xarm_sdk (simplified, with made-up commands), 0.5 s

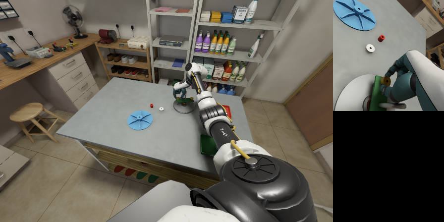R 561 -472 923, 0 0 -100, 72 69 0, 8, tips 15 30 124, 16 62 126, 7 44 63, -10 42 56, -22 42 51. Base. Head -33 45. Camera 76 -50 1460, 57 -38 -73, -54 -84 1
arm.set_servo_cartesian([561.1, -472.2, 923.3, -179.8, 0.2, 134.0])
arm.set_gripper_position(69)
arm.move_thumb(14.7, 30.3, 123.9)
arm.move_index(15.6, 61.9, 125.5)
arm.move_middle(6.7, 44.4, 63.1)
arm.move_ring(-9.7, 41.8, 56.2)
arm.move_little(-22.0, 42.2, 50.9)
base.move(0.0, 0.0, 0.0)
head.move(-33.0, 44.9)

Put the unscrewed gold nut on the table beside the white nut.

arm.set_servo_cartesian([560.0, -472.0, 944.4, -179.7, 0.0, 133.9])
arm.set_gripper_position(0)
arm.move_thumb(16.6, 46.9, 118.5)
arm.move_index(18.4, 44.1, 119.1)
arm.move_middle(6.6, 44.5, 63.0)
arm.move_ring(-10.7, 43.7, 55.4)
arm.move_little(-21.4, 41.5, 51.5)
base.move(0.1, 0.0, 0.0)
